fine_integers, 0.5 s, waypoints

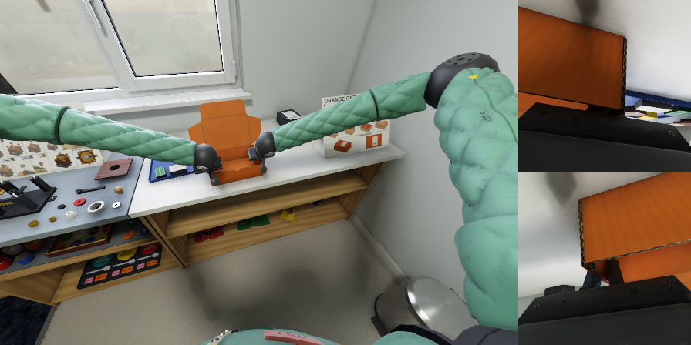R 807 -33 825, 59 17 -79, -25 97 2, 13. L 748 188 809, 56 14 -82, -25 97 -1, 9. Base. Camera 144 -4 1346, 73 -4 -68, -6 -100 0
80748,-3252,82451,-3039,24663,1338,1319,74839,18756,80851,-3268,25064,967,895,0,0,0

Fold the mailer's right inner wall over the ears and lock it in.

80886,-3460,81442,-3055,24841,852,443,75015,18678,80898,-3269,24724,982,0,4,1,5
